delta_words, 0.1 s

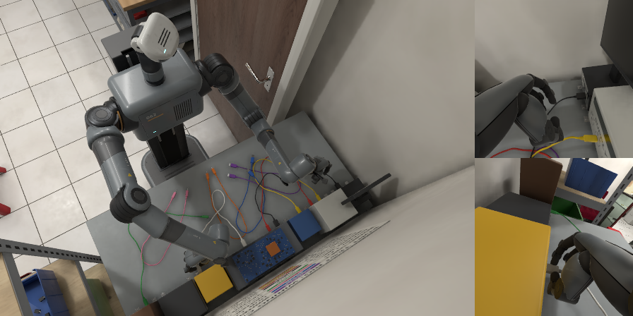R -61 1302 35, 9 95 -29, -97 1 -26, 3, tips 15 32 107, 25 58 109, 6 46 63, -14 44 56. L 439 1221 391, 25 92 -30, -62 -9 -78, 13, tips 17 -26 108, 26 -67 109, 6 -44 74, -13 -40 67. Base. Camera 1342, 7 93 36, 100 -7 0

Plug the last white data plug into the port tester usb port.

R left 1 away 2 tipaway 0 close 3t507527484i498475478m500500500r500500500 L down 1 near 1 open 1t499500500i500500500m500500500r500500500 B500500500
